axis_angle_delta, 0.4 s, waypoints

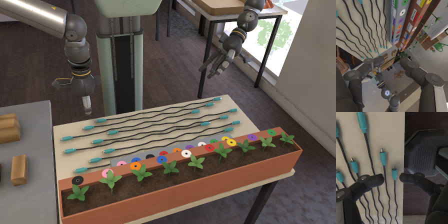R 374 -241 79, 0 -1 -100, -100 0 0, 24, tips 0 -22 129, 23 103 129, 0 20 130, -23 103 129. L 470 215 219, 43 -70 -56, 78 -2 63, 27, tips 0 23 145, 23 -102 129, 0 -21 146, -23 -102 129. Base. Camera 1162 -278 711, -70 32 -64, 36 93 7

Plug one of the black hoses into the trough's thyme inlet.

right position: -0.7 3.9 -3.6; rotation: 0.69 -0.72 0.07 0.7; gripper: 2.4; thumb: 0.0 -0.1 0.0; index: 0.0 0.1 0.0; middle: 0.0 0.0 0.0; ring: 0.0 0.1 0.0
left position: -0.4 0.1 -0.1; rotation: 0.00 -0.64 -0.77 15.7; gripper: 2.7; thumb: 0.0 0.1 -0.1; index: 0.0 0.0 -0.1; middle: 0.0 0.0 0.0; ring: 0.0 0.0 -0.1
base: 0.0 0.0 0.0
